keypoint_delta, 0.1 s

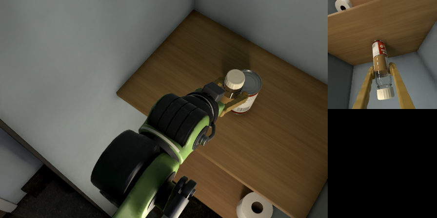R 144 641 349, 49 65 58, -76 0 65, 41. Camera 1317, -1 90 43, 100 1 0

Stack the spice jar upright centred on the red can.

R532496532494498506508498495
